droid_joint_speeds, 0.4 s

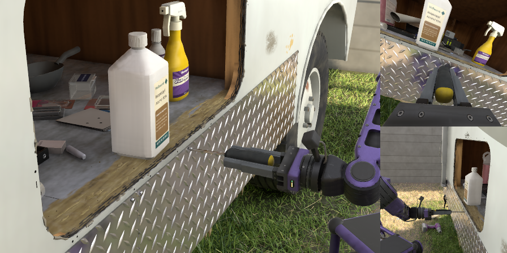R joints 12 107 37 119 -51 -86 107, 363 352 -20, 71 70 1, 68 -69 26, 28. Torso joints 56. Camera -585 794 461, 87 -32 -37, -35 -94 0

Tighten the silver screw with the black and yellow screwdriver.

[0.21, 0.17, 0.10, -0.01, -0.13, 0.19, 1.75, 1.00, 0.000]
